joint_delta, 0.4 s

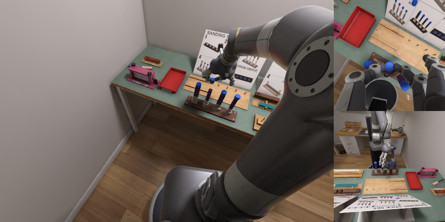R joints 16 7 15 113 -8 44 65, 612 -2 204, 38 6 -92, 16 -99 0, 19, tips 0 -22 175, 30 96 176, 0 20 177, -30 97 176. Torso joints 712. Base. Camera 11 167 715, 57 8 -82, 13 -99 0

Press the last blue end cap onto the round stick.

R499501503512512493491486t500511496i500494502m500481493r500494503 B500500500
